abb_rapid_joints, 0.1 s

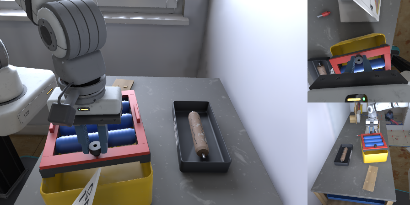R joints 32 31 83 0 66 46, 563 -313 167, 0 0 -100, -98 -21 0, 23. Torso joints 452. Camera 713 -589 482, -11 81 -58, 99 16 3
MoveAbsJ [31.9,30.9,83.1,-0.1,65.8,46.0], vmax, fine, tool0;
g_MoveTo 23.0;
Set_torso [451.6];

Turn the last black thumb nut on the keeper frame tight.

MoveAbsJ [31.9,31.2,82.6,0.4,66.5,76.8], vmax, fine, tool0;
g_MoveTo 0.0;
